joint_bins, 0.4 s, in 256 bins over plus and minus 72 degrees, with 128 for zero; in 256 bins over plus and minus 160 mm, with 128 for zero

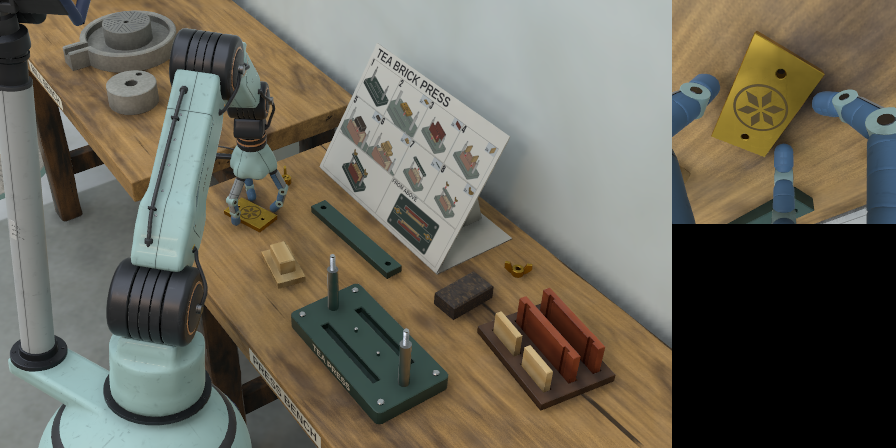R joints -23 37 91 -6 43 33, 477 217 821, -1 -1 -100, 100 -10 -1, 72, tips 0 -63 147, 30 17 147, -30 17 147. Torso joints 227. Base. Camera -746 -792 2060, 64 43 -63, 55 -84 -1

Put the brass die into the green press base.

128 130 127 128 127 128 128 128 128 128 128 129 128 128 128 128 128 128 128 128
